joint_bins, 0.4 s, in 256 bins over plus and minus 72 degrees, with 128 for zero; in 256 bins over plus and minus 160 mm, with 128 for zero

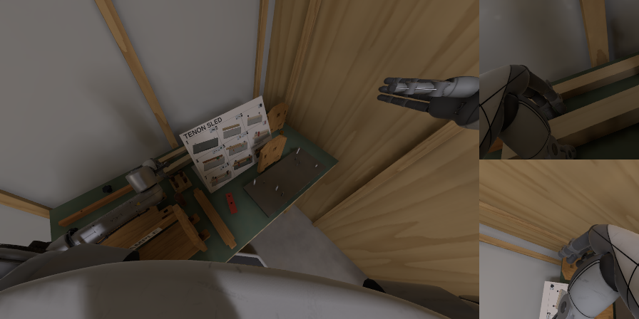R joints 9 65 32 134 -101 69 -59, 478 -276 1337, 48 86 -13, 77 -49 -41, 104, tips 9 -10 133, 25 112 135, 7 113 135, -11 113 131. L joints -5 50 -30 116 -6 -69 104, 506 420 843, 28 -13 -95, -64 -76 -8, 45, tips 13 -19 134, 25 -80 135, 6 -80 135, -11 -80 131. Torso joints 820. Base. Head 6 53. Camera 126 7 1510, 59 6 -80, 10 -99 0

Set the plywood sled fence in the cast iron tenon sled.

128 128 128 128 128 128 128 255 128 128 128 128 128 128 128 128 128 128 128 128 129 131 125 128 128 128 132 104 128 128 128 128 128 128 128 128 128 128 128 128 128 128 128 128 128 128
